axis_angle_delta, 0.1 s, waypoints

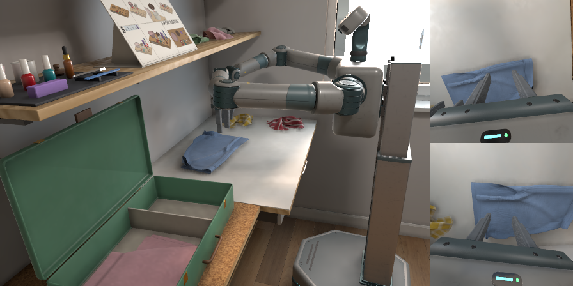R 705 -100 162, 17 -2 -99, 15 99 1, 60. L 635 103 187, 0 0 -100, 10 100 0, 61. Base. Camera -26 1497 738, 42 -82 -38, -90 -43 -7

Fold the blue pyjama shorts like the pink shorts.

right position: -0.5 -0.3 -0.3; rotation: 0.19 0.12 -0.97 11.9; gripper: 5.7
left position: 0.1 0.6 0.0
base: 0.0 0.0 0.0
